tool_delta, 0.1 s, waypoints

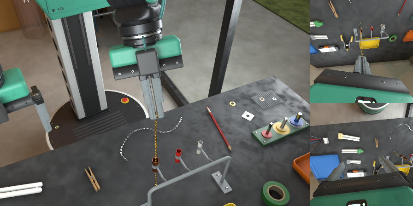R -250 384 303, 0 100 0, 86 0 51, 110. L 3 347 334, 17 91 -39, 98 -12 16, 3. Camera 637, 0 70 71, 100 0 0

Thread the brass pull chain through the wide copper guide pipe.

R501500500500500500500 L500499499500500500497
